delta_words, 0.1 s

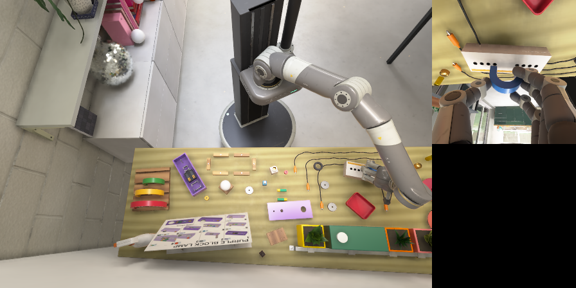R 600 1128 253, 12 86 49, -97 0 24, 59, tips 0 -37 176, 30 25 176, 0 45 179, -30 25 176. Base. Camera 1230, -11 93 34, 99 12 0

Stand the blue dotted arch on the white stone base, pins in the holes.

R down 3 away 1 tipaway 0 close 15t500513498i500501501m500476495r500501501 B500500500
